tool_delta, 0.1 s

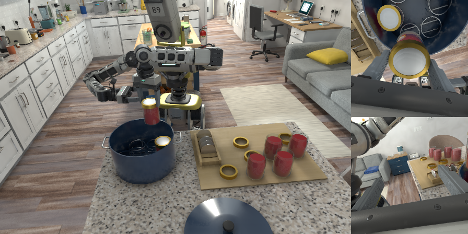R -197 535 1096, 100 0 -9, -9 -1 -100, 103. L -141 483 913, 0 100 0, -88 1 47, 72. Base. Camera 1664, -3 53 85, 100 7 0

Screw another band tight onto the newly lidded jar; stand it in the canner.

R500500500 L502502527500500500490 B500500500
